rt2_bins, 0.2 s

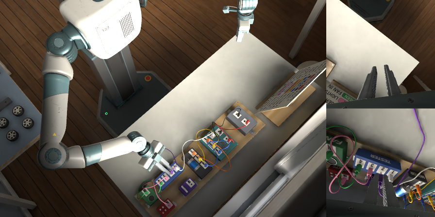R 646 -221 81, 56 15 -82, -26 97 0, 12. L 426 474 212, 0 0 -100, -71 71 0, 21. Base. Camera 937 -375 1589, -33 21 -92, 68 73 -7

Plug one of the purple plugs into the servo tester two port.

0 127 128 124 128 128 128 255 128 128 128 128 128 128 213 128 128 128
